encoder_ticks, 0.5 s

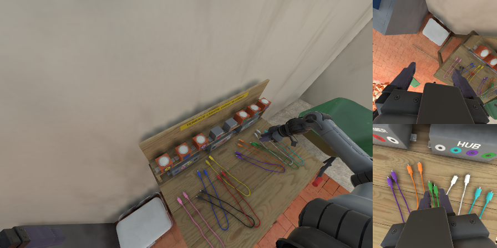R joints -47 61 50 78 -71 0 35, 276 -696 85, 38 12 -92, 31 -95 0, 25. L joints 162 43 -120 129 -77 53 -169, 321 210 478, 0 0 -100, 38 -92 0, 94. Torso joints 453. Base. Camera 221 -44 779, 50 -36 -79, -58 -81 0
1512,2740,2616,2940,1240,2051,2445,25,3895,2532,680,3519,1171,2649,126,94,453,0,0,2048

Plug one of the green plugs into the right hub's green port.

1547,2744,2508,2846,1303,2096,2353,9,3895,2532,680,3519,1171,2649,126,94,453,0,0,2048
